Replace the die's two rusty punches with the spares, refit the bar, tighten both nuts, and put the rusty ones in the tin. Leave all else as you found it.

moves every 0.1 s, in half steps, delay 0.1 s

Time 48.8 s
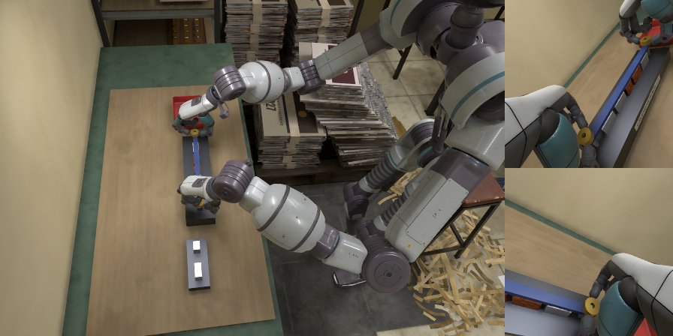C553 R467762483500600498402501520015t524532634i526581635m509554592e569753551 L477759410500600498588499452014t524465633i525415635m509446591e599739358

R502500498504542499500t500503498i500496498m500500499 L496498501504544501500
R502500500504518499500t502508496i502491496m500500496 L497500504502520498500t500499500
Rt503514494i503486493
Rm500500496 Lt500502499i500502499
Rt501515494i502485493m500500496 Lt500495497i501508497m500500497
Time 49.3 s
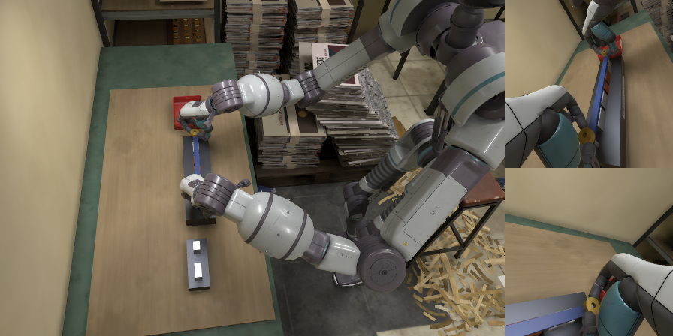C553 R468762482500600500416500555010t524536632i527578634m509555589e568754539 L476758410500600500564500423012t524463634i525415635m509446593e594734356

Rt502515494m500500496 Lt501489495i502513495m500501496
Rm500500496 Lt502486494i503514495
Rm500500496 Lt502486494i502513495m500500496
Lm500500496
R500498502m500500496 Lt502486494i502513495m500500496
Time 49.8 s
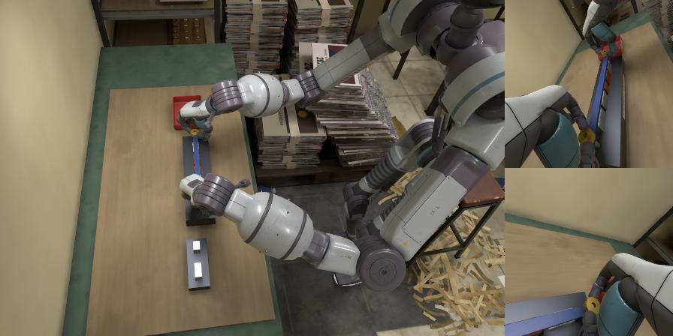C553 R468762482500600500416500554009t524537633i526577634m509555583e568753539 L476758410500600500564500423008t524461632i526419634m509446588e594734357

Lm500500496
Lm500500496
Rm500501498 L502500500
R500498500500486500500e500496522 L502500502500486500500m500500496e510522514
R498498502500448500500 L500500502500448500500e527548531
